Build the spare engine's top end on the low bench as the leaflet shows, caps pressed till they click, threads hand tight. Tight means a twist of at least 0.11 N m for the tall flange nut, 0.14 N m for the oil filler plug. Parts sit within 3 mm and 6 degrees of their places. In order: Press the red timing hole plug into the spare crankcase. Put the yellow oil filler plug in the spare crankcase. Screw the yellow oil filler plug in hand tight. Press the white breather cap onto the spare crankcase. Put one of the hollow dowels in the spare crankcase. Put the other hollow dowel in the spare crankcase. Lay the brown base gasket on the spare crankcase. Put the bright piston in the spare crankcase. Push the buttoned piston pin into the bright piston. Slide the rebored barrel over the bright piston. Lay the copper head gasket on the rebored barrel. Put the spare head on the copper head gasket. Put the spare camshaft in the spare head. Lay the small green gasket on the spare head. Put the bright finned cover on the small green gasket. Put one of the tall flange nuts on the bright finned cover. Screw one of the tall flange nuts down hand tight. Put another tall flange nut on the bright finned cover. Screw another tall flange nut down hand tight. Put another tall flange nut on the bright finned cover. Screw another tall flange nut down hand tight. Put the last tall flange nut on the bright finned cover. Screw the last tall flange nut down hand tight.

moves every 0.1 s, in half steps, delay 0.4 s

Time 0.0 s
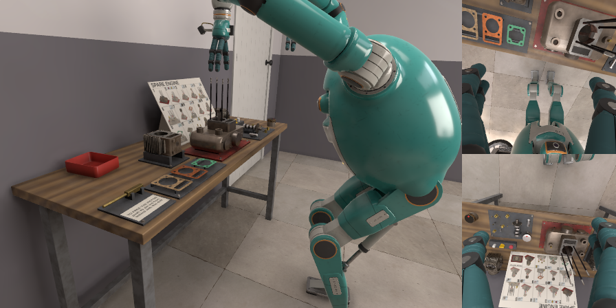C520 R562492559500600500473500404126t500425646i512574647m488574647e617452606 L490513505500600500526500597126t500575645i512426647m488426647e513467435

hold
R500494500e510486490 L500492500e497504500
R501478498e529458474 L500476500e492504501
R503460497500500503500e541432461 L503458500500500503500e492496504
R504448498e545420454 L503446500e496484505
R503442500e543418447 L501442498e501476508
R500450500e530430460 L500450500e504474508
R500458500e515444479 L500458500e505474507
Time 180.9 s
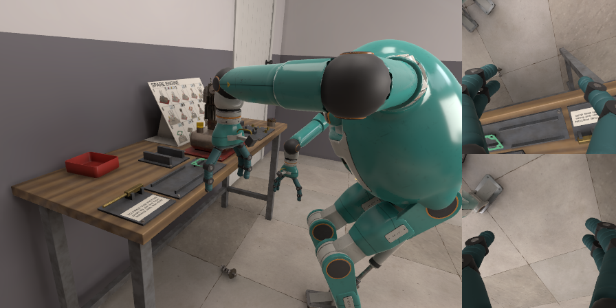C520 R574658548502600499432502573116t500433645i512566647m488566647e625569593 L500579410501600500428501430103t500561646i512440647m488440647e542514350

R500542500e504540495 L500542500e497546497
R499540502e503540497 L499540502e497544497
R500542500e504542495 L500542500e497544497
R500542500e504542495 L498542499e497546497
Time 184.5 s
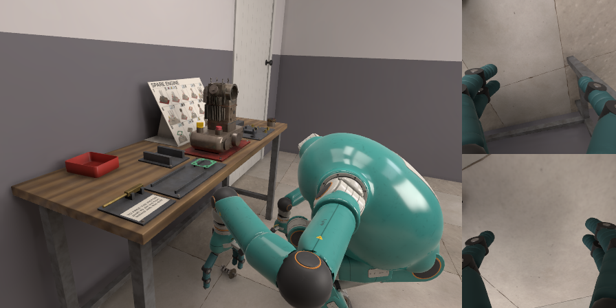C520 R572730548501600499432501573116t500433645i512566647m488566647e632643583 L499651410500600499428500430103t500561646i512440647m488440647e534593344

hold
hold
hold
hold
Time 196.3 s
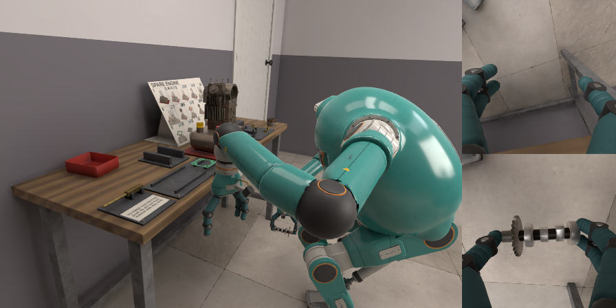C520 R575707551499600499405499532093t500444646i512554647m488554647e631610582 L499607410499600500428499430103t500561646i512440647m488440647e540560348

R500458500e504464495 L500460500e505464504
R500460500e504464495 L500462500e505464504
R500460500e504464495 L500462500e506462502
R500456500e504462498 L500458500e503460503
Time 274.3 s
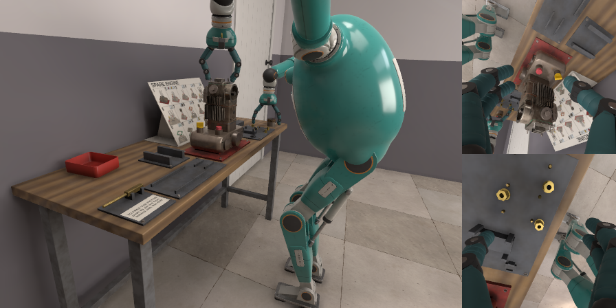C520 R550583610501600500600499495109t500436646i512562647m488563647e599505662 L492519482500597525400500500063t500541645i512461647m488461647e534458405

Rt500507500i500488492m500488495
Rt500508500i500486485m500487489
Rt500509500i500488488m500487486
Rt500509496i500489492m500489489
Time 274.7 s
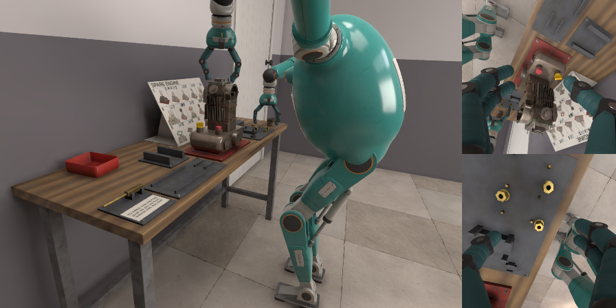C520 R550583610501600500600499495091t500443646i512550646m488552647e599505662 L492519482500597525400500500063t500541645i512461647m488461647e534458405

Rt500510492i500490497m500490494
Rt500510488i500489499m500491498
Rt500512487i500495499m500488499
Rt500510491i500495500m500495500
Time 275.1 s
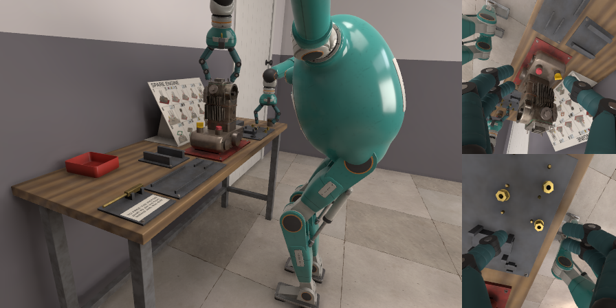C520 R550583610501600500600499495062t500453645i512531632m488533634e599505662 L492519482500597525400500500063t500541645i512461647m488461647e534458405

Rt500508496i500496500m500495500
Rt500506499m500497500
Rt500505500i500497500
Rt500508500
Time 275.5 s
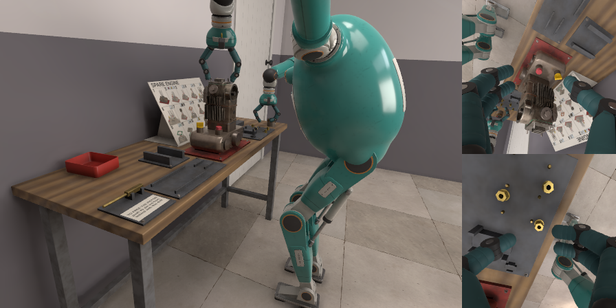C520 R550583610501600500600499495037t500467632i512521630m488521631e599505662 L492519482500597525400500500063t500541645i512461647m488461647e534458405

Rt500506500
Rt500505500
R500510500t500500499i500499500m500499500
R500532500t500502498i500497499m500497499
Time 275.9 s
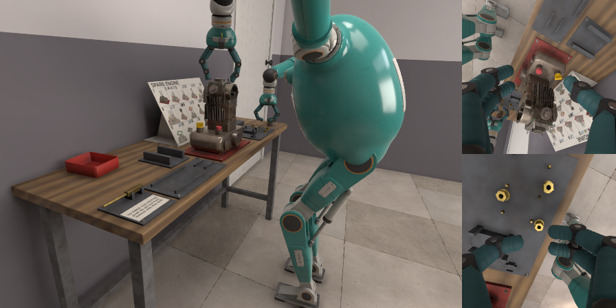C520 R550583610501600500600499495025t500475630i512518630m488518630e599505662 L492519482500597525400500500063t500541645i512461647m488461647e534458405

R500546500499498502500t500501500i500499500m500499500
R502542501i500501500m500501500
R500534503t500501501
R500532500
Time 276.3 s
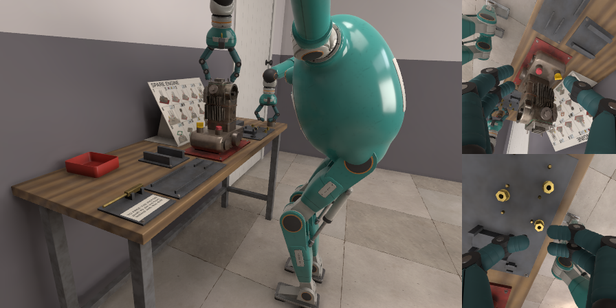C520 R550584610501600500600499495020t500480629i512517630m488517630e599507662 L492519482500597525400500500063t500541645i512461647m488461647e534458405

R500528500
hold
R500502500
hold
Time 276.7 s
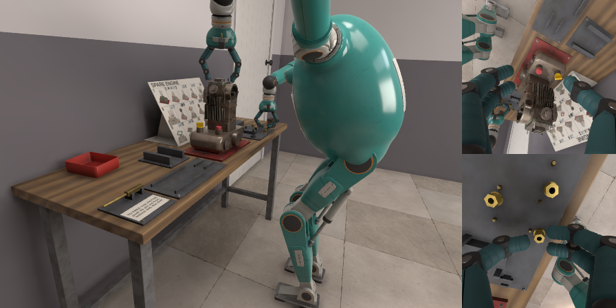C520 R550592610500600500600500496018t500481629i512516630m488517630e600510661 L492519482500597525400500500063t500541645i512461647m488461647e534458405

hold
Rt500505500i500495500m500495500
hold
Rt500505500
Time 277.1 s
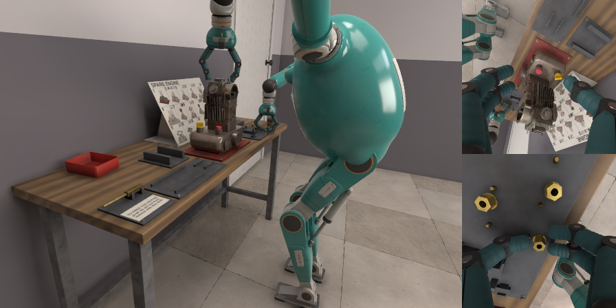C520 R550596610500600500600500496018t500482629i512517630m488517630e600512661 L492519482500597525400500500063t500541645i512461647m488461647e534458405

Rt500504500i500495500m500495500
Ri500495500m500495500
Rt500498500i500495500m500501500
Ri500495500m500501499
Ri500495500
